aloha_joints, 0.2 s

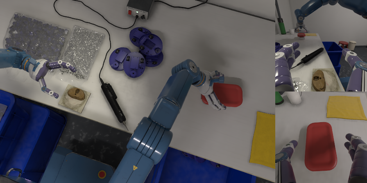R joints 113 12 53 116 55 14, 712 -507 113, 15 -73 -67, -98 -20 0, 120, tips 0 -69 145, 12 68 147, -12 68 147. L joints 112 15 82 -112 96 118, 538 99 147, -14 -99 0, -99 14 0, 107, tips 0 63 146, 12 -61 147, -12 -61 147. Torso joints 615. Camera 313 -287 1062, 29 10 -95, 32 -95 0
[1.960, 0.268, 1.428, -1.960, 1.675, 2.066, 0.85, 0.000, 0.063, 0.146, 0.012, -0.061, 0.147, -0.012, -0.061, 0.147, 1.964, 0.210, 0.930, 2.032, 0.958, 0.249, 0.95, 0.000, -0.069, 0.145, 0.012, 0.068, 0.147, -0.012, 0.068, 0.147, 0.615]

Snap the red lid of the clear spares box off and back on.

[1.960, 0.269, 1.428, -1.961, 1.676, 2.066, 0.85, 0.000, 0.063, 0.146, 0.012, -0.062, 0.147, -0.012, -0.062, 0.147, 1.890, 0.230, 0.860, 2.022, 0.922, 0.231, 0.91, 0.000, -0.065, 0.145, 0.012, 0.064, 0.147, -0.012, 0.064, 0.147, 0.615]
